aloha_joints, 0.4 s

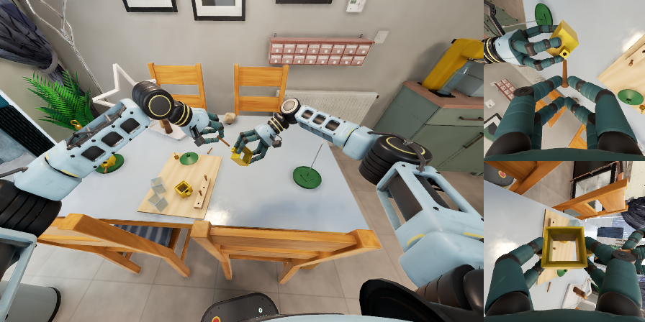R joints 80 37 -84 61 135 -77 -75, 562 -111 270, -15 78 -61, 6 62 78, 51, tips 19 -34 131, 19 33 131, -19 33 131, -19 -34 131. L joints 79 27 -66 89 79 -66 -24, 586 -20 358, 36 -57 -74, -2 79 -62, 5, tips 19 11 131, 19 -10 131, -19 -5 130, -19 6 130. Torso joints 751. Base. Head -11 46. Camera 134 -17 682, 68 -14 -72, -20 -98 0
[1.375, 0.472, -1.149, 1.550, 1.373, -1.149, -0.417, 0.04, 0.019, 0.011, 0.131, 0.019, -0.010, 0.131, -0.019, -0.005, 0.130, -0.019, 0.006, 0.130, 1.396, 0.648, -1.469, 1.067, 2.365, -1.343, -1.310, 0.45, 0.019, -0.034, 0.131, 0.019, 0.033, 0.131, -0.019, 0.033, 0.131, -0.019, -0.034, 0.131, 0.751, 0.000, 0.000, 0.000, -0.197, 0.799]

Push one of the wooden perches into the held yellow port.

[1.370, 0.469, -1.151, 1.553, 1.369, -1.145, -0.408, 0.00, 0.019, 0.000, 0.126, 0.019, 0.008, 0.122, -0.019, 0.009, 0.122, -0.019, -0.009, 0.122, 1.396, 0.648, -1.469, 1.067, 2.365, -1.343, -1.310, 0.32, 0.019, -0.014, 0.127, 0.019, 0.001, 0.119, -0.019, 0.001, 0.120, -0.019, -0.002, 0.121, 0.751, 0.000, 0.000, 0.000, -0.197, 0.799]
